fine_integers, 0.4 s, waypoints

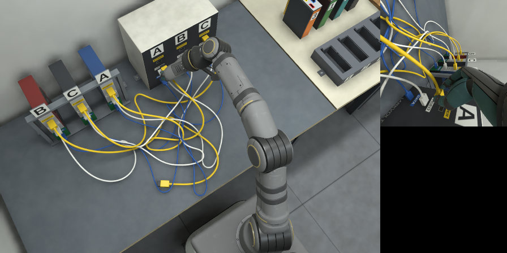R 619 -22 154, 58 -1 -82, 2 100 0, 7, tips 13 25 104, 13 52 105, 5 37 53. Base. Camera 90 237 1127, 32 -21 -92, -55 -84 0
61883,-2233,15414,285,25249,-59,736,1316,2453,10382,1300,5164,10463,548,3734,5270,0,0,0

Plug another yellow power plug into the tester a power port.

62524,-2138,14876,249,25245,-19,0,1599,5046,9286,1821,2646,9204,547,3737,5262,3,-10,0
